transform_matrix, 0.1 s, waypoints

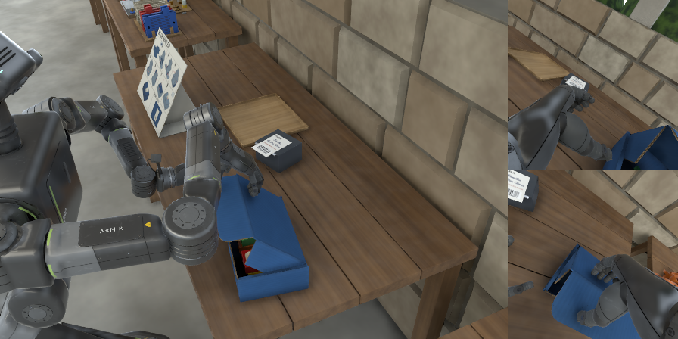R 452 102 207, -24 -1 -97, 97 5 -24, 70, tips 15 4 124, 21 90 125, 4 89 125, -13 90 121, -27 91 108. L 425 249 131, 87 -39 -30, -45 -88 -17, 87, tips 15 6 124, 21 -97 126, 4 -96 126, -12 -94 122, -27 -94 107. Base. Camera 406 -831 973, 8 79 -61, 99 -15 -6
right matrix: -0.053 0.971 -0.235 0.452 0.999 0.051 -0.014 0.102 -0.001 -0.235 -0.972 0.207; gripper: 0.070; thumb: 0.015 0.004 0.124; index: 0.021 0.090 0.125; middle: 0.004 0.089 0.125; ring: -0.013 0.090 0.121; little: -0.027 0.091 0.108
left matrix: 0.198 -0.453 0.869 0.425 -0.280 -0.876 -0.393 0.249 0.939 -0.166 -0.300 0.131; gripper: 0.087; thumb: 0.015 0.006 0.124; index: 0.021 -0.097 0.126; middle: 0.004 -0.096 0.126; ring: -0.012 -0.094 0.122; little: -0.027 -0.094 0.107
base: 0.000 0.000 0.000

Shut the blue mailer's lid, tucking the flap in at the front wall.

right matrix: -0.052 0.971 -0.235 0.452 0.999 0.051 -0.013 0.102 -0.001 -0.235 -0.972 0.207; gripper: 0.071; middle: 0.004 0.090 0.125
left matrix: -0.184 -0.811 0.556 0.491 -0.755 -0.246 -0.608 0.275 0.629 -0.531 -0.567 0.132; gripper: 0.096; thumb: 0.015 0.011 0.123; index: 0.021 -0.106 0.125; middle: 0.004 -0.106 0.126; ring: -0.012 -0.107 0.122; little: -0.029 -0.104 0.102
